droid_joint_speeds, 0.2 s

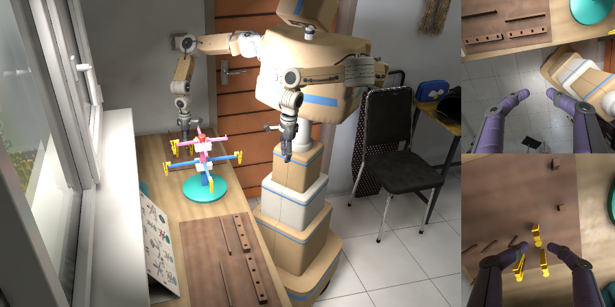R joints 70 77 -121 94 -39 -8 69, 223 -524 92, 0 0 -100, 80 60 -1, 30, tips 0 -24 146, 0 23 147. L joints 114 12 -109 105 -70 18 -133, 356 119 350, 0 0 -100, -72 -69 0, 27, tips 0 22 146, 0 -22 147. Torso joints 607. Base. Camera 1419 688 1177, -65 -51 -57, -61 79 -1

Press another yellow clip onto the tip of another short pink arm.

[-0.20, -0.15, -0.03, -0.19, 0.22, 0.04, 0.00, 0.76, 0.000, 0.000, 0.000, 0.000, 0.000, 0.000, 0.00, 0.00, 0.00, 0.01, 0.00, 0.00, 0.00, 0.78, 0.000, 0.000, 0.000, 0.000, 0.000, 0.000, 0.000, 0.000, 0.000, 0.00]
